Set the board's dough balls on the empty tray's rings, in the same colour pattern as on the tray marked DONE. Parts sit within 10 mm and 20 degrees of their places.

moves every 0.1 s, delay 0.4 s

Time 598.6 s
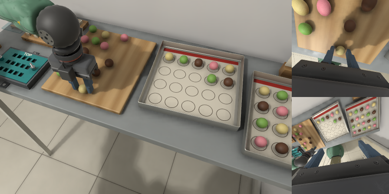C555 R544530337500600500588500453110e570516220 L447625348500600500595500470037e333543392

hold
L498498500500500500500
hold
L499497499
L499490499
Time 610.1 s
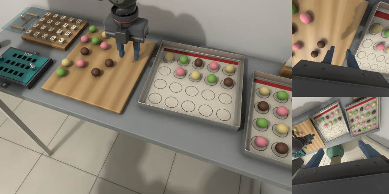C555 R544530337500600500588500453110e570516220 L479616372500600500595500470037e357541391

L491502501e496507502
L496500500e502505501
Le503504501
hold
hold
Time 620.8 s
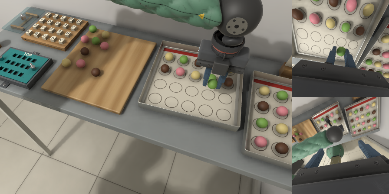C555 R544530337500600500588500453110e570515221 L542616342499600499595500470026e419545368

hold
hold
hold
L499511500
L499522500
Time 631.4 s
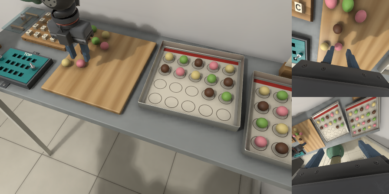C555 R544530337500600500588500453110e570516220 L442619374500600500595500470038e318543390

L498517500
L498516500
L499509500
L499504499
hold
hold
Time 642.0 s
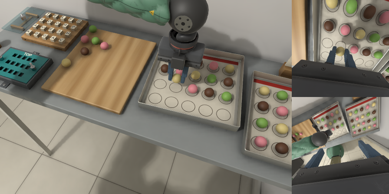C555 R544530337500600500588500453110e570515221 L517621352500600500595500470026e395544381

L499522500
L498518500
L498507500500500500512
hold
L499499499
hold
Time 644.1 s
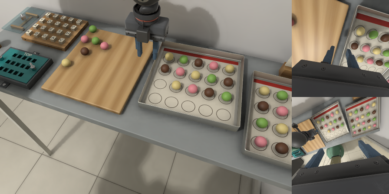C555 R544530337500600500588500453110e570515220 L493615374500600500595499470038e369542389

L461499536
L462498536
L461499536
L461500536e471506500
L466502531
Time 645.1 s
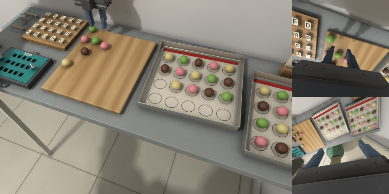C555 R544530337500600500588500453110e570516220 L451616414500600500595499470038e326546392

hold
hold
hold
L499508500
L499517500
L499516499
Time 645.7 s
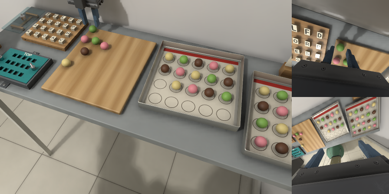C555 R544530337500600500588500453110e570516220 L444619420500600500595500470038e321548391

L499510499
L499504499
hold
hold
L499498500500500500488
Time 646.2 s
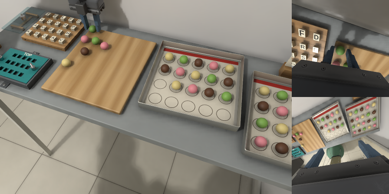C555 R544530337500600500588500453110e570516220 L445625420500600500595500470038e322551392

hold
hold
hold
hold
hold
L499494499
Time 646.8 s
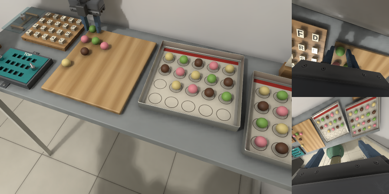C555 R544530337500600500588500453110e570516220 L445626420500600500595500470038e322552392

L499486499e506495500
L503479494
L512476485
L522480475
L529488467
L533495462e535495501
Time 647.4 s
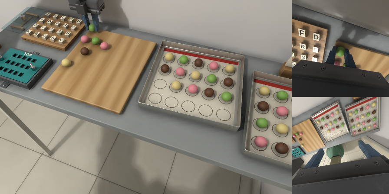C555 R544530337500600500588500453110e570516220 L445623420500600500595500470026e322550392

L535498460
L534498460
L533499461
L535499460e542500498
L535499460e543499496
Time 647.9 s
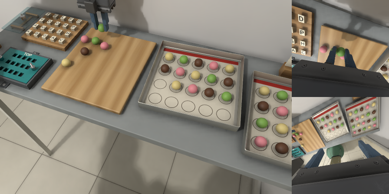C555 R544530337500600500588500453110e570516220 L458615405500600500595500470026e333545392

L534498460e543500495
L534498460
L534499461
L533501461
L531502464e541504490
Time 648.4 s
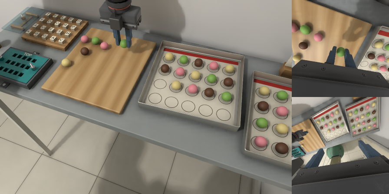C555 R544530337500600500588500453110e570516220 L478615384500600500595500470026e353542391

L526506469e537505490
L518508477
L512509484
L507507491
L502503497
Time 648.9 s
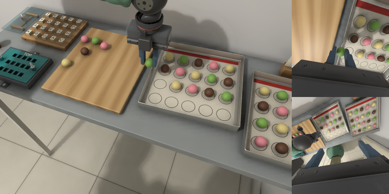C555 R544530337500600500588500453110e570515220 L498616363500600500595500470026e376541387

hold
hold
L499510500
L499521500
L498518500
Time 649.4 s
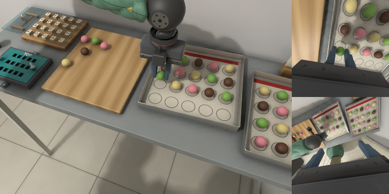C555 R544530337500600500588500453110e570515221 L505621356500600500595500470026e384543385

L499508499500500500512
L499501499
hold
hold
L499497500
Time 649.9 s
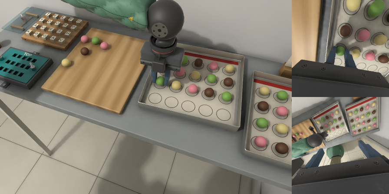C555 R544530337500600500588500453110e570515220 L505628356500600500595500470026e385547386

L499490500
L498481501
L492474505500497499500
L483471512500494500500e486487502
L473478523500493500500
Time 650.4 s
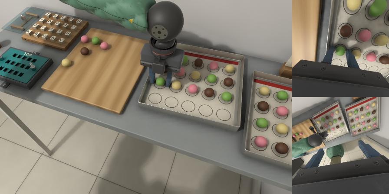C555 R544530337500600500588500453110e570515220 L505628356500600500595500470038e385547386

L465486531500493500500
L460495534500492500500
L460498533500492500500e463504509
L460499534500492500500e464502507
L460498534500492500500
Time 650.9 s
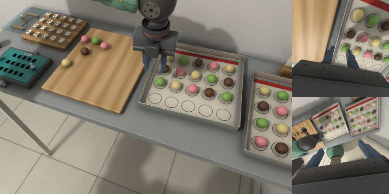C555 R544530337500600500588500453110e570515221 L499616361500600500597500476038e376541387

L460498533500493500500
L461500533500493501500
L466503529500493501500
L471505525501494500500e478507502
L479506517501496500500e486505501
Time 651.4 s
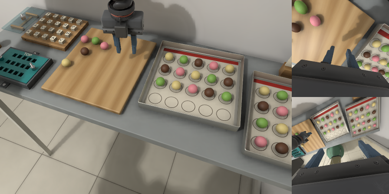C555 R544530337500600500588500453110e570515220 L477615380501600500600499491038e352540391

L486505511500497500500e493506501
L493503505
hold
hold
L499508499
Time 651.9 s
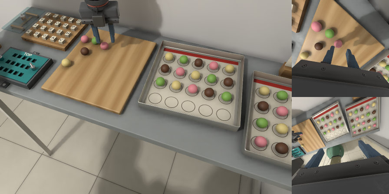C555 R544530337500600500588500453110e570516220 L460618394500600500600500503038e334543392

L498517500
L498516500
L499510500
L499504499
hold
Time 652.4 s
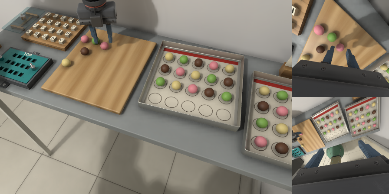C555 R544530337500600500588500453110e570516220 L458620395500600500600500504038e333544392

hold
L499498500500500500488
hold
hold
hold
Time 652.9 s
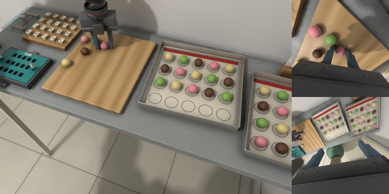C555 R544530337500600500588500453110e570516220 L458626396500600500600500504038e333547393

L499497499
L499490499
L501481498
L509477491500501500500
L519477483500503500500e525490498
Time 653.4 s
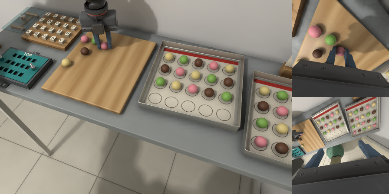C555 R544530337500600500588500453110e570516220 L458626396500600500600500504026e333547393

L531484474500504500500e537492498
L538492469500504500500e544498498
L541497466500505500500e549502497
L540498466500505499500e549502495
L540498466500504499500
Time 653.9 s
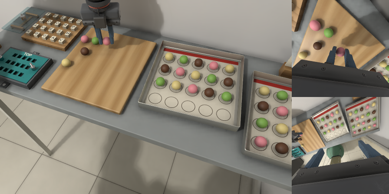C555 R544530337500600500588500453110e570516220 L463617392500600500600500502026e338542392

L541498466500504499500
L541499465500505500500
L542498465500505500500
L542499465500505499500e551504485
L540499466500505499500
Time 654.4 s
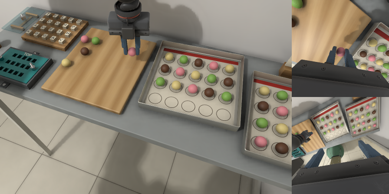C555 R544530337500600500588500453110e570516220 L486615375500600500600500494026e361540390

L540498466500505499500
L540498466500504500500
L541498466500504500500
L540499466500505499500e548508475
L540499466500505499500
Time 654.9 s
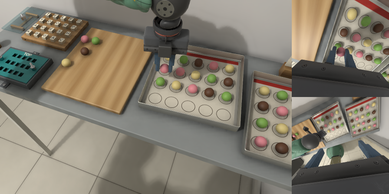C555 R544530337500600500588500453110e570515220 L510615356500600500599500484026e387540383

L540500466501504499500
L533504472500504499500
L527508476500504499500
L518509485
L512509488500502500500
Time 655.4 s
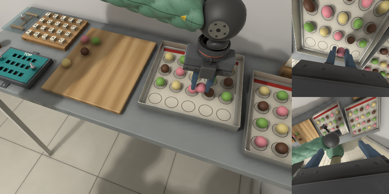C555 R544530337500600500588500453110e570515221 L534616338500600500597500475026e413542371

L506504495
L501500498
hold
hold
hold
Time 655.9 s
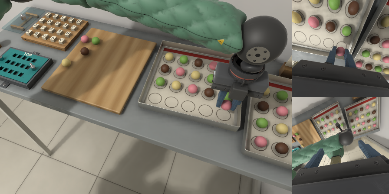C555 R544530337500600500588500453110e570515221 L548620327500600500595500470026e427547362

L499511500
L499521500
L499517500
L499508500500500499512
hold
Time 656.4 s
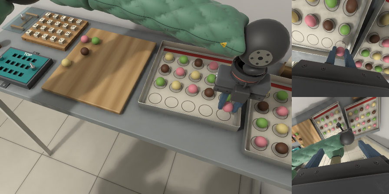C555 R544530337500600500588500453110e570515221 L548621327500600500595500470026e428547361

hold
hold
L498497499
L498490500
L497480501
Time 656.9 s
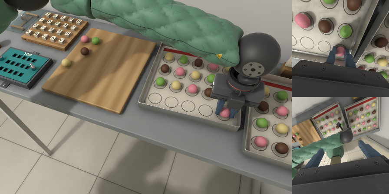C555 R544530337500600500588500453110e570515221 L549628327500600500595500470027e428551362

L489473504e495488502
L477470508
L463478515
L453489520
L449495522
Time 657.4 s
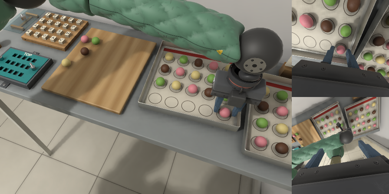C555 R544530337500600500588500453110e570515221 L548624327500600500595500470038e427549362

L448497522
L447499522e458499523
L448499521500500501500
L447498521
L448499521
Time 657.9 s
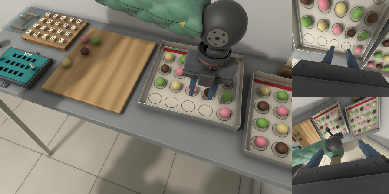C555 R544530337500600500588500453110e570515221 L528615335501600500595499470038e408541374

L447499523e453502516
L448499522e452502514
L447499522e449504513
L448499521e451505510
L448498522e449505508
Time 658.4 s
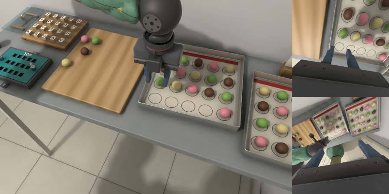C555 R544530337500600500588500453110e570515220 L499615347501600500595500470038e380539386

L447498522e448506506
L447499522e447508504
L448499522e448507501
L448499522e447508499
L449499522e448510497
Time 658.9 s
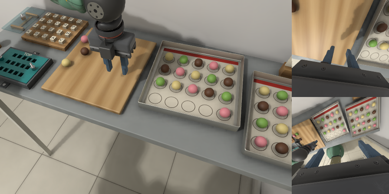C555 R544530337500600500588500453110e570516220 L470615358501600500595500470038e350539391

L455503519e455511496
L464505515e466510496
L473506511e477507496
L481506507e485508498
L490503504e494507500
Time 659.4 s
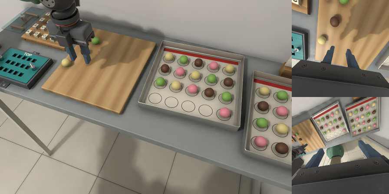C555 R544530337500600500588500453110e570516220 L442615370501600500595499470038e318542390

L497500501
hold
hold
hold
hold
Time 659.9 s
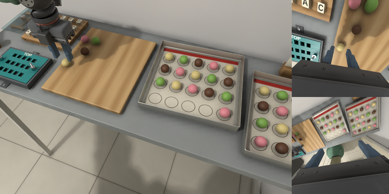C555 R544530337500600500588500453110e570516220 L428619376500600500595500470038e304545387

L499509499
L499517499
L499516500
L499510500
L499504499
hold
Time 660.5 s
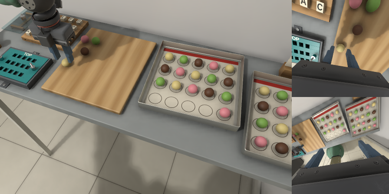C555 R544530337500600500588500453110e570516220 L428622375500600500595500470038e304546387

hold
L499498500500500500488
hold
hold
L500499499
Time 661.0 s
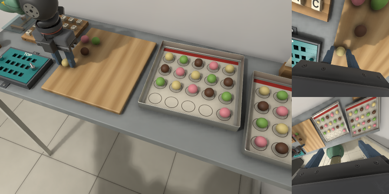C555 R544530337500600500588500453110e570516220 L428626375500600500595500470038e305549388

L500498499
L499490499
L501481498e504493500
L512477494e516489502
L525477488e531486504
